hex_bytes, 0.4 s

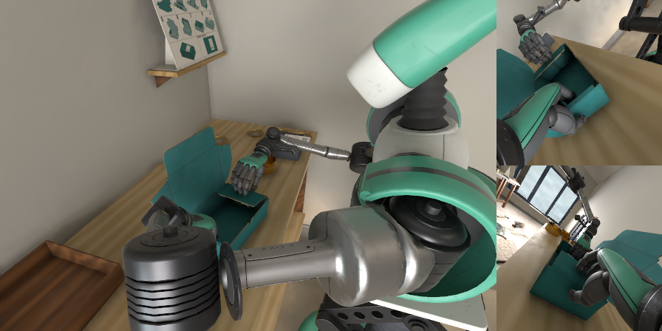R -9 548 734, -29 83 -48, -42 -56 -72, 44, tips 15 17 125, 21 76 125, 4 76 125, -13 77 122, -28 79 109. L -124 598 538, -1 100 0, -58 0 -82, 3, tips 14 -37 123, 22 -56 124, 5 -55 121, -12 -54 121, -27 -55 109. Base. Camera 628, -1 52 85, 100 1 0

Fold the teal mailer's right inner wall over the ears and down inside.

8067E48A9B4680181288A8008008007FF80C7FC7FE7F37F3800800800800800800800800800800800800FFF800800800800800800800800800800800800800800800800800800
